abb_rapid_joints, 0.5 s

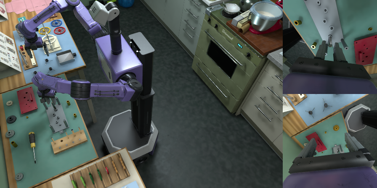R joints 159 49 31 102 -20 -103 -13, 471 -311 261, 0 0 -100, -97 26 0, 94. L joints 120 2 55 81 -29 -79 -37, 502 -32 106, 0 0 -100, 86 -50 0, 28. Torso joints 736. Base. Camera 389 988 1309, -28 -54 -79, -90 44 1
T_ROB_R: MoveAbsJ [158.7,48.6,30.9,102.2,-20.1,-103.0,-13.4], vmax, fine, tool0;
T_ROB_R: g_MoveTo 94.0;
T_ROB_L: MoveAbsJ [120.0,2.0,55.1,80.8,-29.2,-78.8,-36.9], vmax, fine, tool0;
T_ROB_L: g_MoveTo 27.7;
Set_torso [736.3];
Set_base [0.0,0.0,0.0];

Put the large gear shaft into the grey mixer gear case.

T_ROB_L: MoveAbsJ [127.3,20.9,54.1,99.5,-33.6,-80.0,-44.8], vmax, fine, tool0;
